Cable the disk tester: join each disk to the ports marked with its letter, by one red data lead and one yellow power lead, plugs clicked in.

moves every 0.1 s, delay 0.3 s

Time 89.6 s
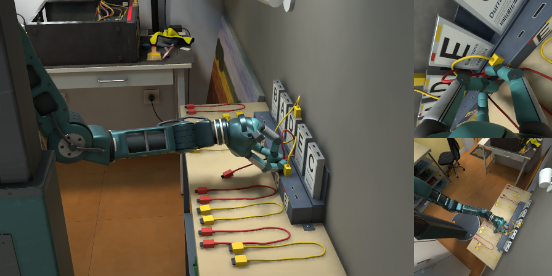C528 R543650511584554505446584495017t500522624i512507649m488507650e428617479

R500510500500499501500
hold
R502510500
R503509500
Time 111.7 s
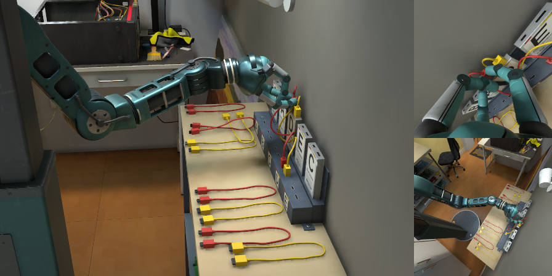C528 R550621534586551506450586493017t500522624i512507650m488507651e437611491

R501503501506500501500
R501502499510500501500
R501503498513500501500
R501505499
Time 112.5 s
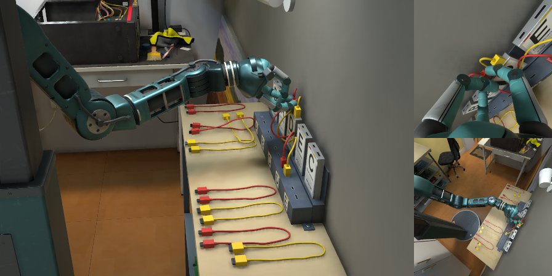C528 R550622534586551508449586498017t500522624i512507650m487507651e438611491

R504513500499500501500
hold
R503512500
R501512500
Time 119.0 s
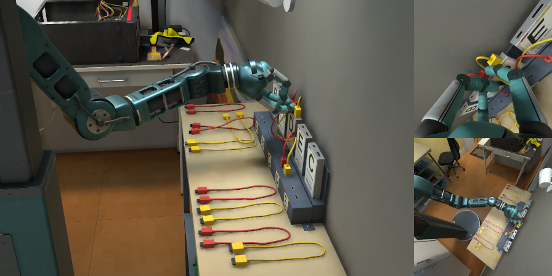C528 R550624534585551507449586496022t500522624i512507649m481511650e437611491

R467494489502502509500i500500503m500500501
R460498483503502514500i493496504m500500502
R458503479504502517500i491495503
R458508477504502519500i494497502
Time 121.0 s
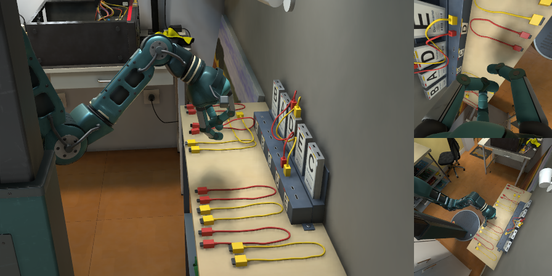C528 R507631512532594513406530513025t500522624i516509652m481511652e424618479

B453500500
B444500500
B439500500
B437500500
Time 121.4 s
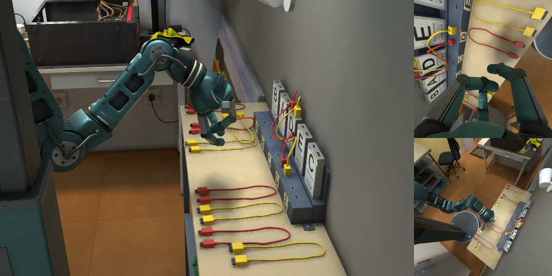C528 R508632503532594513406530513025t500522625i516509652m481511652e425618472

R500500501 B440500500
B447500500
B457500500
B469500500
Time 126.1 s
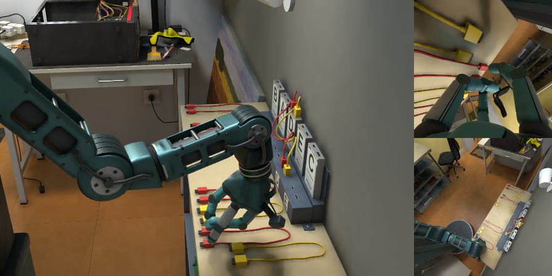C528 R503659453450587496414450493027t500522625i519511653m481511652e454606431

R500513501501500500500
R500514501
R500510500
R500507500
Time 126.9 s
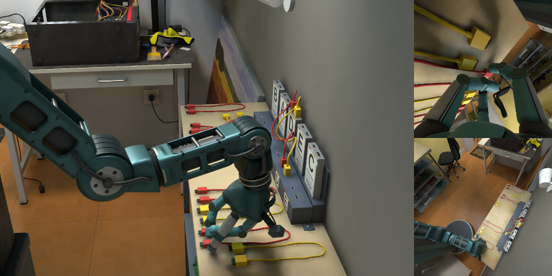C528 R503664453450587497414450492027t500522625i519511653m481511652e454606431

R500500500
Ri500500499
R500499500
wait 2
Ri500500501
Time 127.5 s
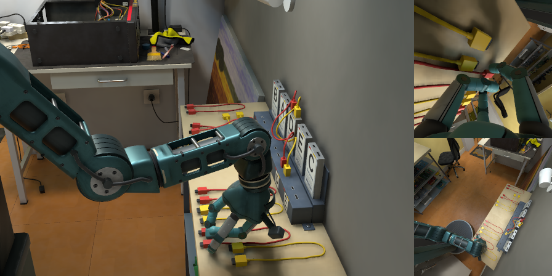C528 R503665453450587497414450493027t500522625i519511652m481511652e454606431

Ri491495501m509495501
Ri479488489m521488489
Ri478487486m522487487
Ri478487485m522487485
Ri479488485m521488485
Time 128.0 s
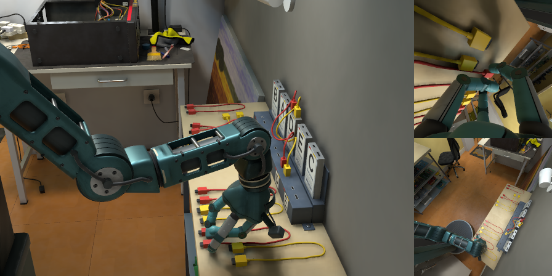C528 R503665453450587497414450492025t500522624i517510653m482510653e454606431

Ri479488485
hold
hold
hold
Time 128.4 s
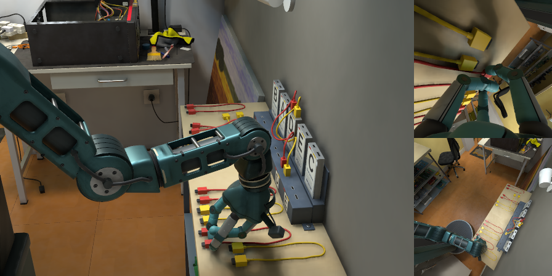C528 R503665454450587497414450492017t500522625i512507651m488507651e454606431

hold
R500495500
R500489500500500499500
R499478501501500494500
R498468501501500489500
R497460502501500485500
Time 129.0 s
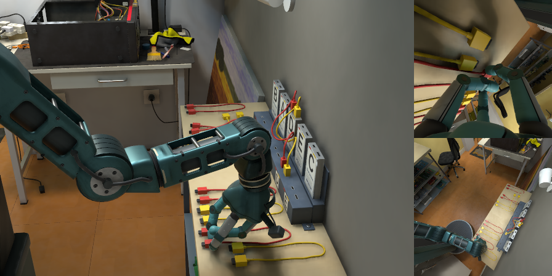C528 R503664453450587497414450492017t500522625i512507650m488507651e454606431

R497456502501500482500
R497455504502500481500
R498455505502500482500
R498455506501500482500
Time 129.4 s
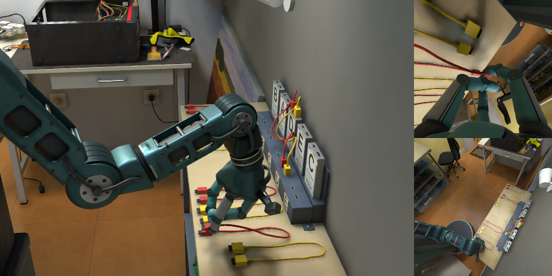C528 R503652454463593498407463492017t500522624i512507650m488507651e449610430

R498457506501500482500
R497457508502500482500
R498457509502500482500
R498458510501500482500
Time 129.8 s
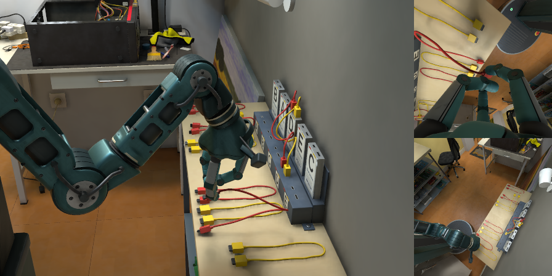C528 R503633456491600500401491492017t500522625i512507650m488507651e443613431

R499459512501500482500
R499460515501500482500
R499461517502500482500
R499463520502500482500
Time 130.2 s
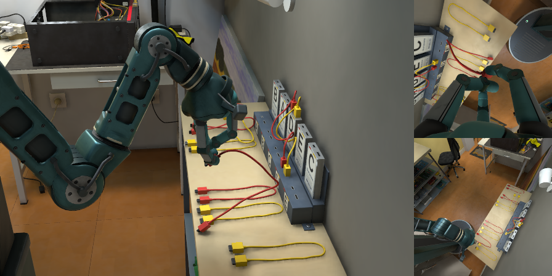C528 R502615460518598503402518492017t500522624i512507650m488507651e440613435

R500465523501500481500
R500470528501500481500
R501476532502500481500
R502484535502500481500
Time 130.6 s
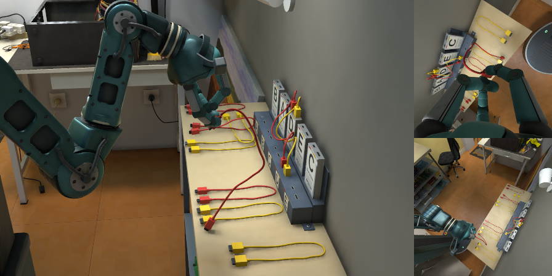C528 R503598467543590505410543493017t500522624i512507650m488507651e439612442

R502490534502500481500
R501494530502500481500
R500496524502500482500
R499498516501500484500
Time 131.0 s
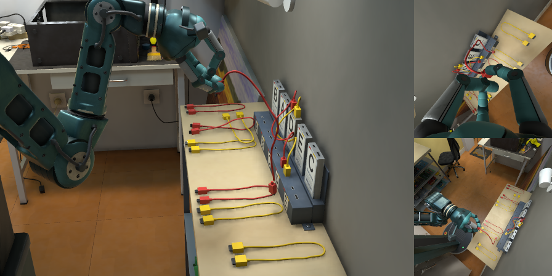C528 R504587480566575506426566494017t500522625i512507650m488507651e432612447

R499499510501499487500
hold
R500500501
hold
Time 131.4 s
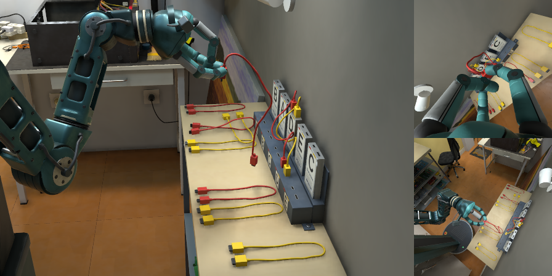C528 R505584490583555507445583495017t500522624i512507650m488507651e425614445

hold
hold
hold
hold
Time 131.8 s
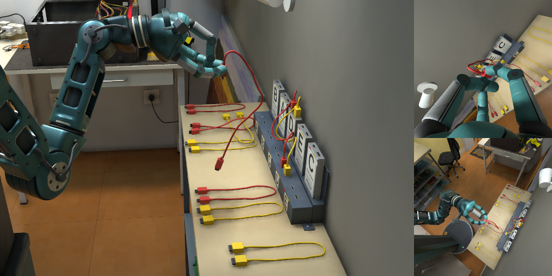C528 R505584491586550508450586495017t500522625i512507650m488507651e424615444

hold
R500500500500500499500
hold
hold
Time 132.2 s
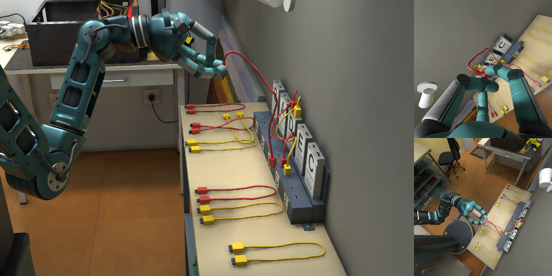C528 R505584491586550508450586495017t500522624i512507650m488507651e424615444

hold
hold
hold
hold
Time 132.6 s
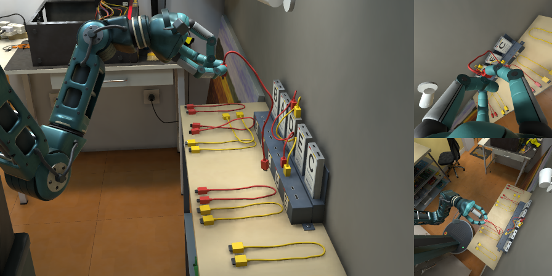C528 R505584491587550508451587495017t500522625i512507650m488507651e423616443

hold
hold
hold
hold
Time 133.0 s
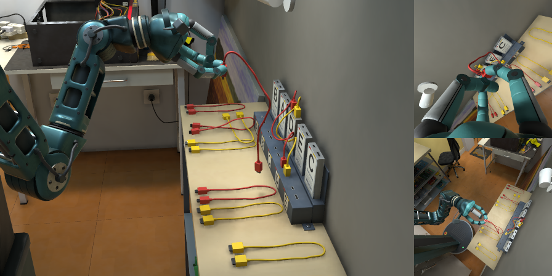C528 R505584491586550508451587495017t500522624i512507650m488507651e423616443

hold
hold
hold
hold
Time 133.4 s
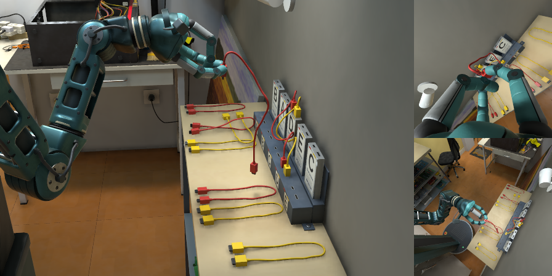C528 R505584491586550508451587495017t500522625i512507650m488507651e423616443

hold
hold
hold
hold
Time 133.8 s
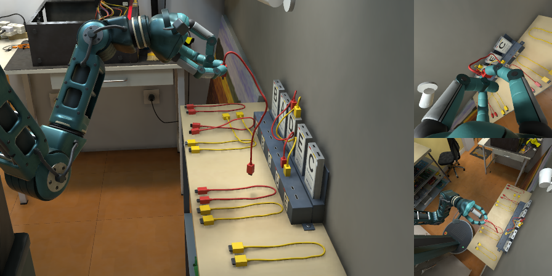C528 R505584491586550508451587495017t500522625i512507650m488507651e423616443

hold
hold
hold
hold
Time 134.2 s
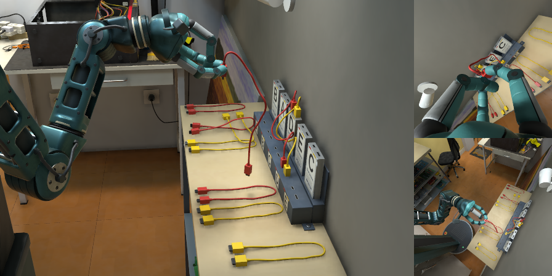C528 R505584491586550508451587495017t500522624i512507650m488507651e423616443

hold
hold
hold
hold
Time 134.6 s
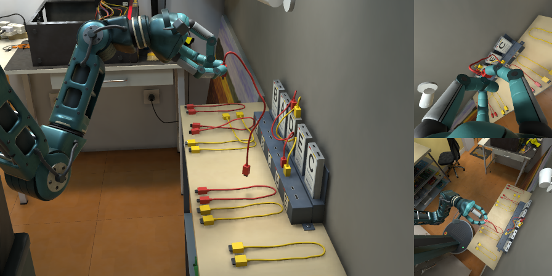C528 R505584491586550508451587495017t500522625i512507650m488507651e423616443

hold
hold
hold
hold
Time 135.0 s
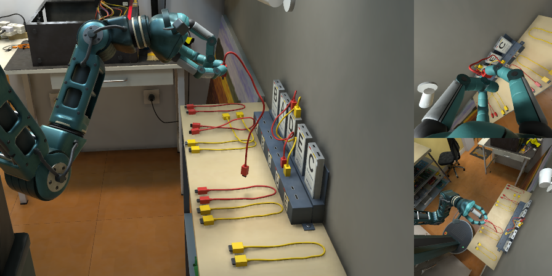C528 R505584491586550508451587495017t500522624i512507650m488507651e423616443

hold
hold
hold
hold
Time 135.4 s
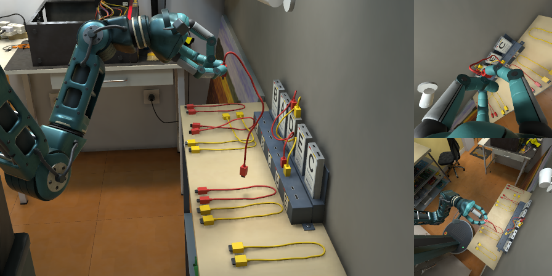C528 R505584491586550508451587495017t500522625i512507650m488507651e423616443

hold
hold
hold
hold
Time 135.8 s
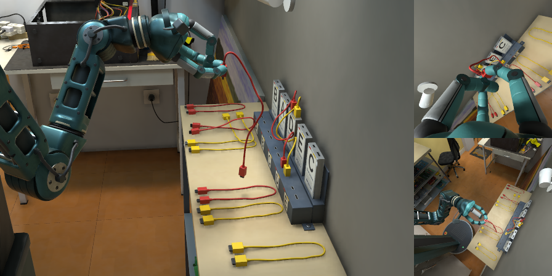C528 R505584491586550508451587495017t500522624i512507650m488507651e423616443

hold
R497500499
R494500498500501500500
R492505497
R490511497
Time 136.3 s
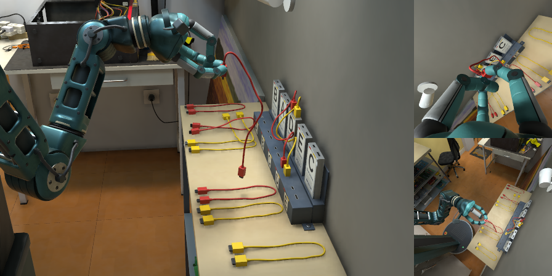C528 R505584491586550508451587495017t500522624i512507650m488507651e423616443

R490516497
R492519498
R496523499
R499525500
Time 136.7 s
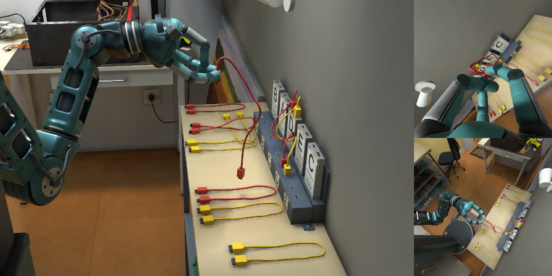C528 R501587490587550507451587496017t500522625i512507650m488507651e421617441

R501521500
R502518500
R507523500
R514531499
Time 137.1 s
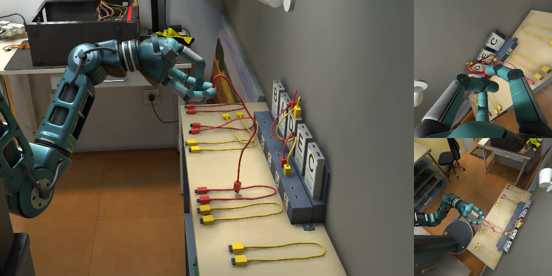C528 R500597490587550507451587495017t500522624i512507650m488507651e418619435

R521536499
R527538499
R532536498
R534533498
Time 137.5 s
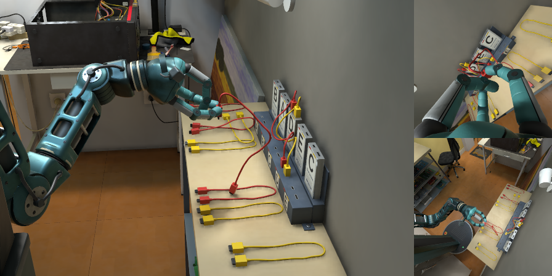C528 R504607490587550507451587496017t500522625i512507650m488507651e417620432

R536531498
R537530498
R537530499
R536530499501500500500
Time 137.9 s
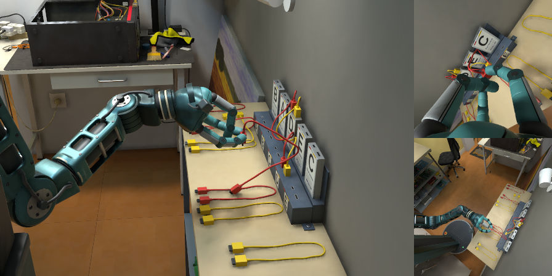C528 R518622489587550507451587495017t500522624i512507650m488507651e420620431

R534529499
R531528499
R525525500
R519521501
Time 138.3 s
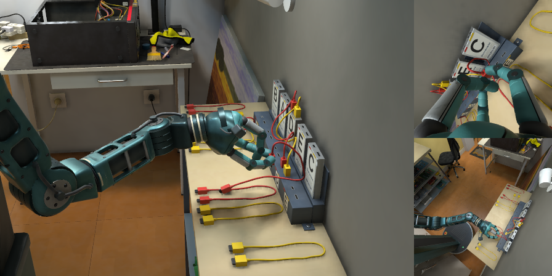C528 R533635488587550507451587496017t500522624i512507650m488507651e427617435

R512514501
R507509501
R503504500
hold
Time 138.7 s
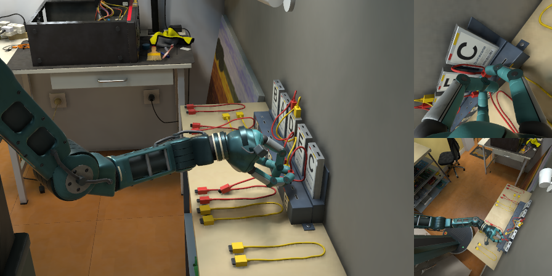C528 R543645488587549507451587496017t500522625i512507650m488507650e437613440

hold
hold
hold
R499502502492500500500
R498504504486501500500
